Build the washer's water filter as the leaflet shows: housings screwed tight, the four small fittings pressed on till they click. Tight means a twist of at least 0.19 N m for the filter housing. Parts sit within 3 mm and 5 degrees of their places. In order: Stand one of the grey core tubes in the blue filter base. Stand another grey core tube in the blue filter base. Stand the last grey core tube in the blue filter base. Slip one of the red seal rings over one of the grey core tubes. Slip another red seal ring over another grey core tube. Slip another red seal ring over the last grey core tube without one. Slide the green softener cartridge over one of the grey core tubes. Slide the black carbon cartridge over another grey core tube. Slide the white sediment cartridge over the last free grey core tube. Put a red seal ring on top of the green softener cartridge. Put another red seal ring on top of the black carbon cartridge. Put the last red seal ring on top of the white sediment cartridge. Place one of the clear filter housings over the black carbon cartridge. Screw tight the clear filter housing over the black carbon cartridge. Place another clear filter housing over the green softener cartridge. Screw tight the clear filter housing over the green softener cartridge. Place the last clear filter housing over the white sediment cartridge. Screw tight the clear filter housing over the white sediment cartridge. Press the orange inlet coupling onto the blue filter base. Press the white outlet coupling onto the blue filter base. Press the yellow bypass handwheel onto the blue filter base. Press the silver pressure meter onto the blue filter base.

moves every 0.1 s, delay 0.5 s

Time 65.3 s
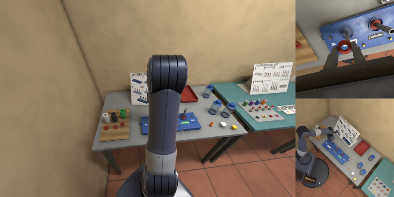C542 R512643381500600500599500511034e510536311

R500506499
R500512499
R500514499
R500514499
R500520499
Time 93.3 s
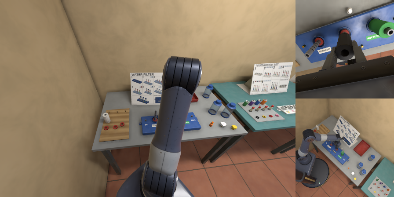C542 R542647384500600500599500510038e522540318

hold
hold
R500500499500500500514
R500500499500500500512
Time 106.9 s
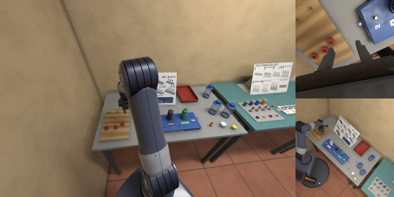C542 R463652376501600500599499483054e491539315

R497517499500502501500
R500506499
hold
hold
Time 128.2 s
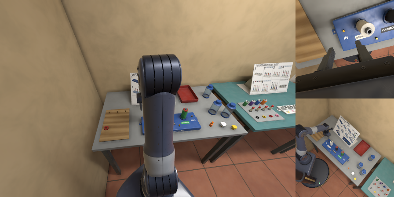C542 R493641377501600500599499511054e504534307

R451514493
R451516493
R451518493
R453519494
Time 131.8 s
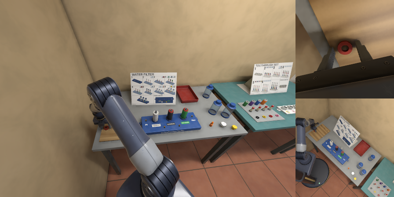C542 R418682366500600500599500511049e459562325

hold
R501489500
R503476500
R511464501
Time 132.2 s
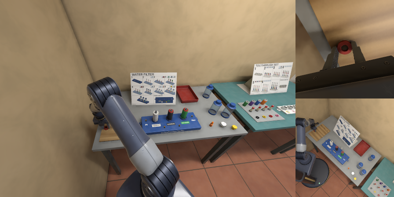C542 R418682366500600500599500511035e459562325

R520458502
R530459504
R538464504
R543469505
R546474506
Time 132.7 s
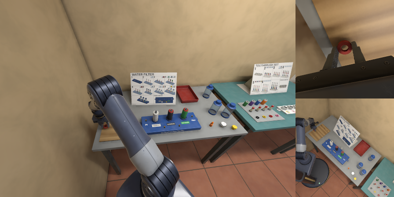C542 R419675366500600500599500511035e461559323

R549478507
R550481507
R552483506
R552486506
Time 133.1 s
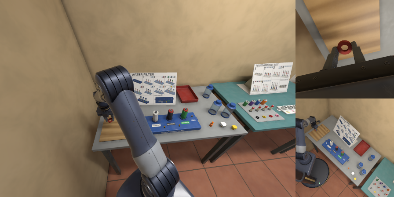C542 R433659368500600500599500511035e473548318

R552488507
R552490508
R553492507
R553493507
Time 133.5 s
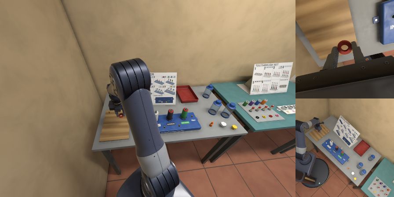C542 R454649371500600500599500511035e486540313

R553495507
R552496507
R550499507
R547502507
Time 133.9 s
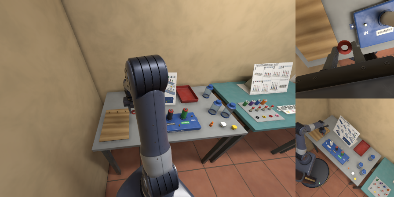C542 R477644374500600500599500511035e497536310

R535506506
R522508504
R510505501
R503502500
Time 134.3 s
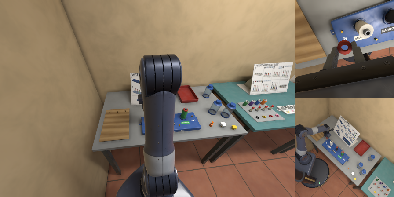C542 R500642377500600500599500511035e505535308

hold
hold
hold
hold
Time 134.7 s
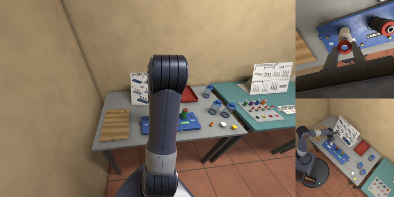C542 R513645379500600500599500511035e510536311

hold
R499500499
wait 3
R500504502
R500509503
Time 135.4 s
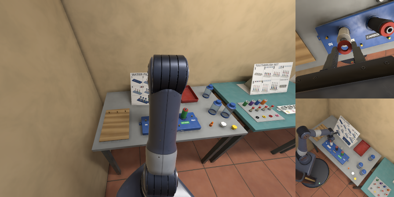C542 R514645379501600500599499511035e510536312

R500510503
R500509501
R500510499
R500510499
R500506499
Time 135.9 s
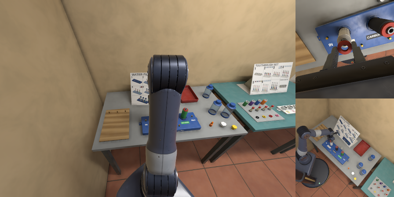C542 R513647380501600500599499511035e510536312

hold
hold
R500500500500500500514
R500500500500500500512
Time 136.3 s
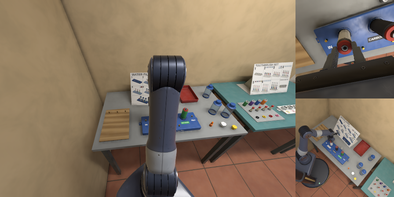C542 R513651380501600500599499511035e510538316

hold
hold
R501498499
R501494500
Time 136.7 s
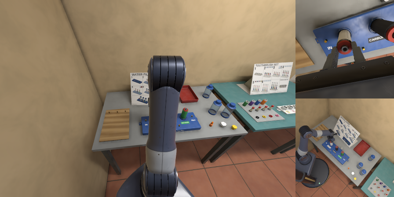C542 R513652380501600500599499511035e510538316

R500490500
R500488499
R500490499
R500494500
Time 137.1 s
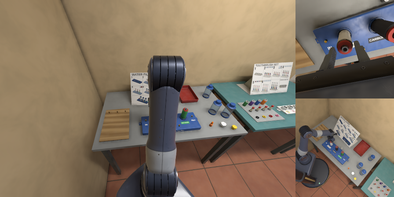C542 R513652380501600500599499511047e510538317

hold
hold
hold
R500497499
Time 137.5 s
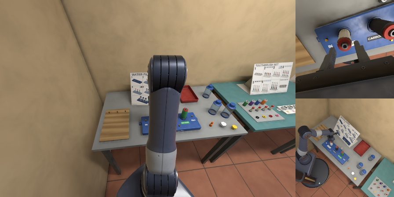C542 R513648380501600500599499511047e510537314

R500491499e500491499
R500483500e500483500
R500477500e500479499
R500475500e500478497
R500477500e500479498
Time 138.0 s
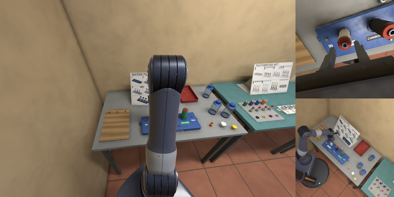C542 R513647380501600500599499511047e510537314

R501482500e500481501
R501489499e500484504
hold
hold
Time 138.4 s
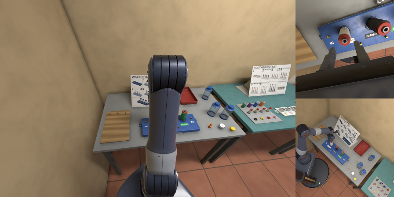C542 R513646380501600500599499511047e510538313

hold
hold
hold
B499498500
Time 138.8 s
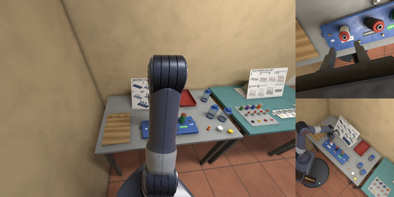C542 R513647380501600500599499511047e510537313

B497492500
B494483500
B490473500
B487465499
R502500500 B484458499
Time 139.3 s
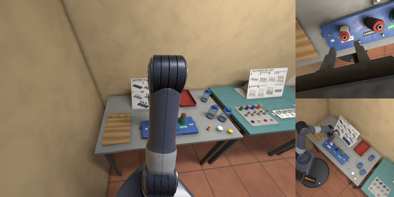C542 R513647380501600500599499511047e510537314

B482452500
B480446500
B479442499
B478438499
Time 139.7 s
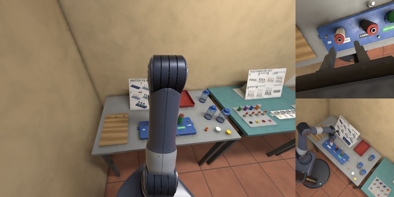C542 R514647380501600500599499511047e511537314

B477437499
B476437499
B476437499
B478439499
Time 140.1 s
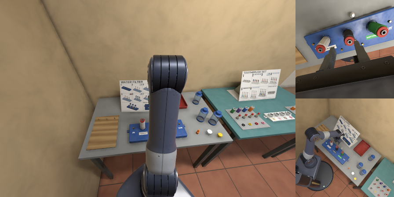C542 R514647380501600500599499511047e510537314

B480444499
B481448500
B482454500
B485461499
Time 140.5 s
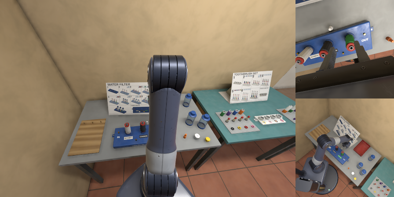C542 R513647380501600500599499511047e510537313

B488468499
B492477500
B495486500
hold
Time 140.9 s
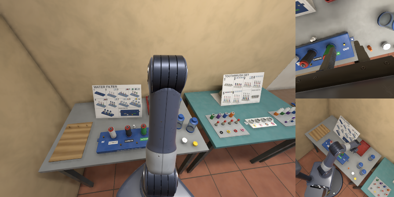C542 R513647380501600500599499511047e510537313

hold
hold
hold
hold
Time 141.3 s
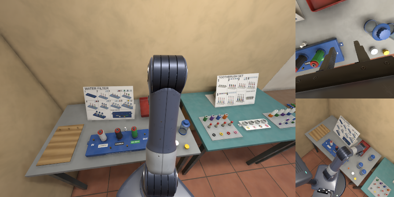C542 R513647380500600500599500511047e509537313

hold
R500498500500499500508
R501490501500496500500
R504481505500493500500
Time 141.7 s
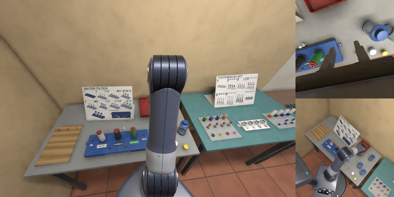C542 R513647380501600500599499511047e510537314

R511475514500489500500
R518474524500485500500
R524480532500483500500
R528487536500482500500
R529494538500482500500
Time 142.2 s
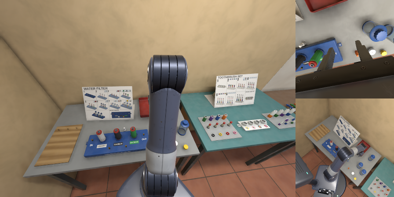C542 R514646380501600500599499514055e510536313

R529499539500482500500
R529505538500482500500
R528509537501483500500
R528513537501483500500
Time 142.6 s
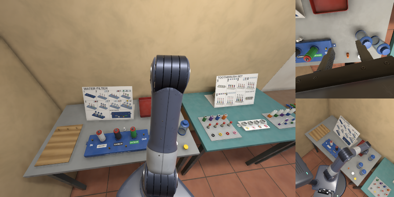C542 R521635390501600500594499534055e513538316

R527517536501482500500
R525523533501482500500
R522528529501483500500
R518533524500483500500
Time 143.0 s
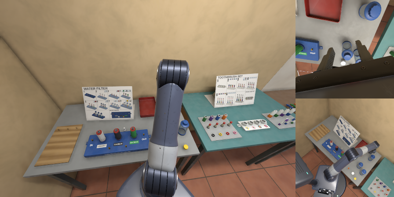C542 R534635407500600499581500559055e519547329

R513535517500484500500
R507529509501488500500
R502520503501492500500
R500510500
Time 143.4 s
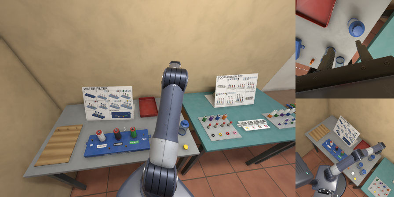C542 R546642423500600500562500578055e526562344

R500502500501499499500
hold
hold
hold
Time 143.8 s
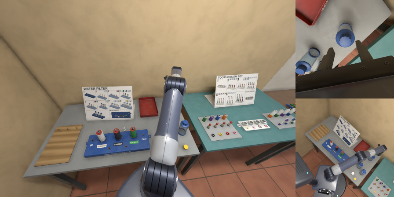C542 R552657431500600499543501590055e530576352

hold
R499499498
hold
hold
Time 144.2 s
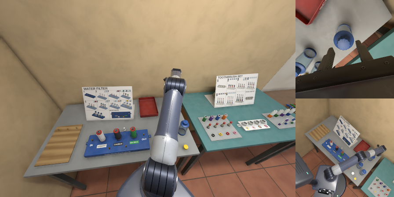C542 R552660431500600500539500592055e530577353

hold
R500508497
R501517496
R501520498
R500517499
R499510499
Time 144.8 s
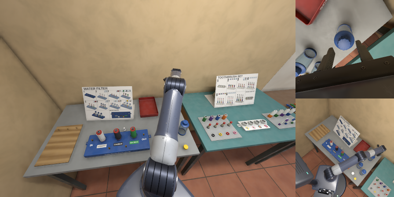C542 R552660431500600500539500592055e530577353

hold
hold
R500499499501500500460
R500499499501500500460
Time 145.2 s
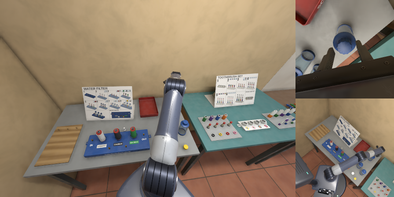C542 R552667431500600500539500592055e530578354

R500499499500500500460
R500499499500500500460
hold
hold
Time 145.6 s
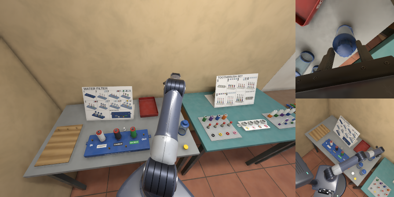C542 R552668431500600500539500592054e530579354

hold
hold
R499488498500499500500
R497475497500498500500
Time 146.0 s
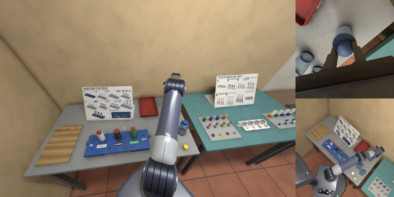C542 R552668431500600501539499592036e530579354

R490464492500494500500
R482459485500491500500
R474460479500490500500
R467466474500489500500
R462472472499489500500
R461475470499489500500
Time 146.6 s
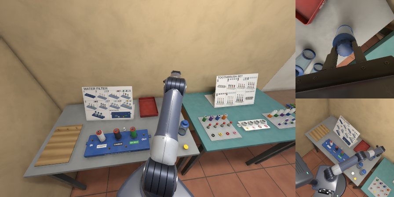C542 R551662430500600501537499593038e530576353

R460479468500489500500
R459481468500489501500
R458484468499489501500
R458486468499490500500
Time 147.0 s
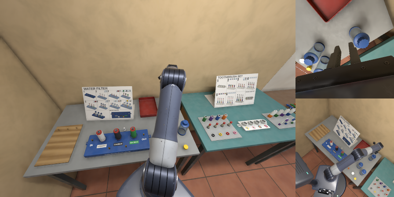C542 R539646421500600501522499598017e523561343

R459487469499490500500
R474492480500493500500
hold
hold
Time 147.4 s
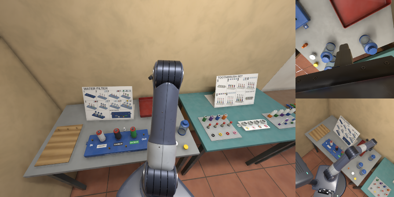C542 R521637408500600501505499600000e514547330

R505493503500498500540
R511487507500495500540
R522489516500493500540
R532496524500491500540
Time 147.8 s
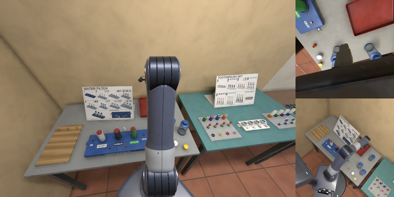C542 R507633397501600501493499600000e508540320

R537502528500490500538
R538507528500489500500
R538512528500489500500
R538516527500489500500
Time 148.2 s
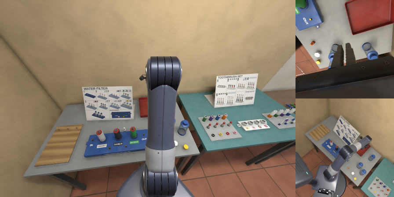C542 R511629400501600501488499599013e509540320

R536519526500489500500
R535523525500489500500
R532528524501489500500
R529531521501489500500
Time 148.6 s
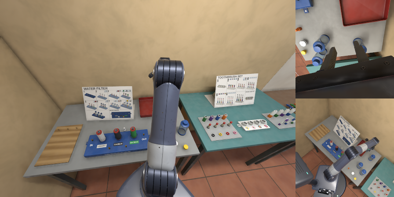C542 R527631412500600500472500596049e515547330

R523534516500490500500
R516535512500491499500
R509529507501492499500
R503519502501495500500
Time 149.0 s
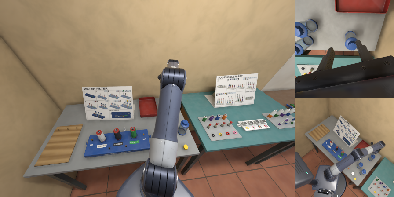C542 R543641424500600500456500590055e523559342

R500510499
hold
hold
hold
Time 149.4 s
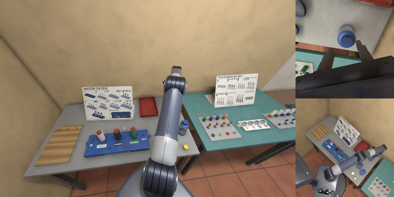C542 R552656430500600499443501582055e529574351

R500508501
R501517502501499499500
R500521501
R500517500
R500509499
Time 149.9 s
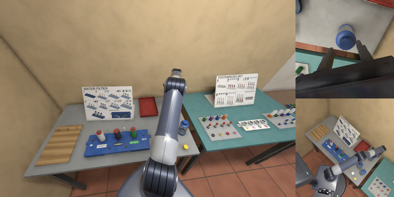C542 R552660431500600500441500581055e530577353

R500502499
hold
R500499499500500500460
R500499499500500500460
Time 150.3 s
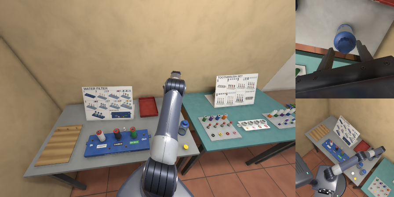C542 R552666432501600500440500580055e530580354

R500499499500500500460
R499499499500500500460
R499499499500500500463
hold
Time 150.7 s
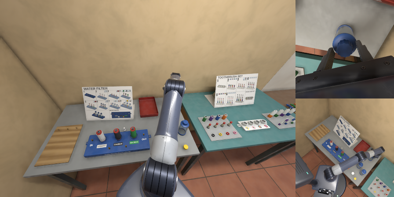C542 R553668432501600500440500580055e530581355

hold
hold
R500488498
R498475497
